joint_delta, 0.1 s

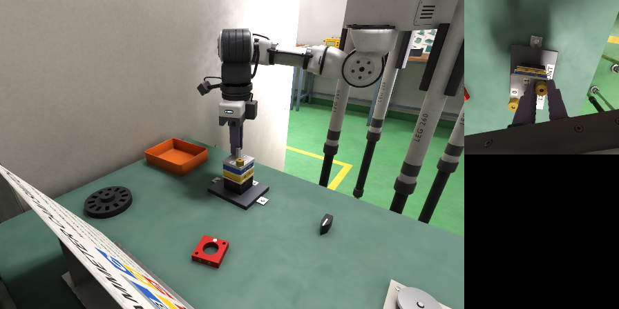R joints 56 94 -81 116 -82 97 -74, 671 20 112, 0 0 -100, -70 -71 0, 17. Torso joints 627. Base. Camera 945 510 390, -41 -78 -47, -88 48 -1

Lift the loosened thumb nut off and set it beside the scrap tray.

R496489511498498518198483 B500500500
